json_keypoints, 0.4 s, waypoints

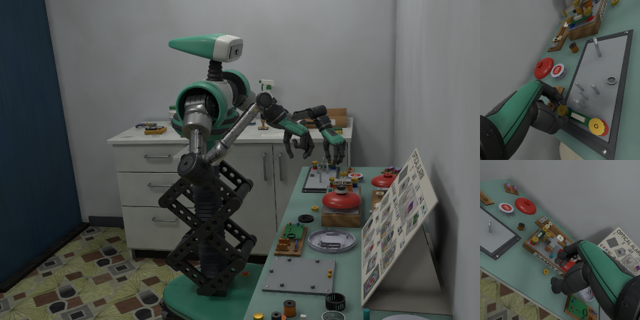R 430 -356 193, 0 0 -100, 100 8 0, 29, tips 15 25 124, 24 69 125, 7 70 126, -10 40 66, -22 39 59. L 519 59 45, 0 0 -100, -74 67 0, 22, tips 15 -28 124, 24 -63 126, 6 -66 125, -10 -40 66, -21 -39 59. Base. Camera 648 -1958 648, -25 93 -28, 97 24 -7
{"right": {"points": [429.4, -356.3, 312.8, 405.0, -357.8, 192.7, 454.2, -353.6, 192.8], "thumb": [14.7, 24.7, 124.4], "index": [24.0, 68.5, 125.5], "middle": [6.8, 69.7, 125.6], "ring": [-10.0, 39.9, 65.7], "little": [-21.5, 38.6, 59.5]}, "left": {"points": [518.8, 58.2, 165.5, 503.3, 72.7, 45.5, 534.1, 44.6, 45.4], "thumb": [14.6, -27.9, 124.2], "index": [24.1, -62.9, 125.7], "middle": [6.3, -66.2, 125.1], "ring": [-9.7, -39.8, 65.6], "little": [-21.1, -39.2, 58.8]}, "base": [0.0, 0.0, 0.000]}

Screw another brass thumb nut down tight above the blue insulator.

{"right": {"points": [429.6, -356.1, 312.8, 405.0, -357.8, 192.8, 454.6, -353.5, 192.9], "thumb": [14.3, 24.5, 124.5], "index": [23.9, 68.3, 124.7], "middle": [6.7, 70.1, 124.8], "ring": [-10.1, 39.8, 65.7], "little": [-21.4, 39.0, 59.1]}, "left": {"points": [519.3, 58.4, 164.8, 514.6, 68.8, 44.8, 524.3, 48.4, 44.8], "thumb": [15.0, -34.5, 122.8], "index": [22.8, -59.7, 124.2], "middle": [6.3, -63.2, 123.9], "ring": [-9.8, -39.8, 62.8], "little": [-21.1, -39.3, 56.0]}, "base": [0.0, 0.1, 0.000]}
